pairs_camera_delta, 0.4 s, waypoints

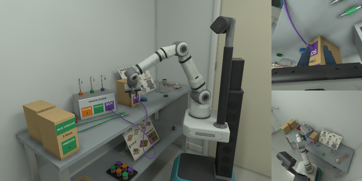R -18 40 1350, 4 65 76, -99 13 -7, 34. Base. Camera 1370, -4 -96 -29

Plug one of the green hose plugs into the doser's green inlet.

position x=-20 y=+7 z=-31 rotation rx=+0.2 ry=+15.8 rz=+7.9
